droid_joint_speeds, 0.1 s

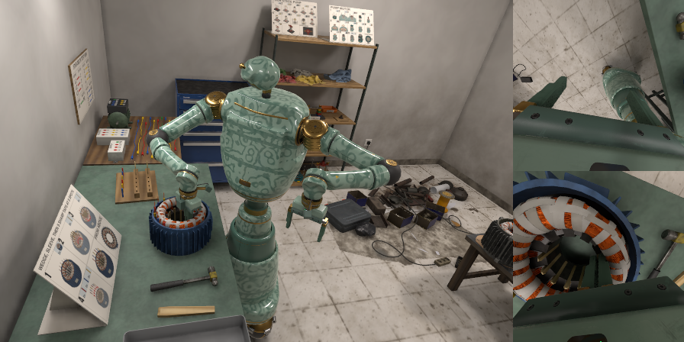R joints 68 27 -84 100 100 -105 -59, 424 -91 924, 0 1 -100, 28 96 1, 3. L joints 64 81 -64 128 119 -109 81, 338 359 1039, 0 -1 -100, 0 -100 1, 110. Torso joints 400. Base. Camera 1245 584 1772, -78 -38 -49, -49 86 11

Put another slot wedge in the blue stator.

[-0.01, -0.01, 0.01, -0.03, 0.00, 0.02, -0.03, 0.83, 0.00, -0.01, 0.00, -0.03, 0.00, 0.00, -0.02, 0.00, 0.000, 0.000, 0.000, 0.00]
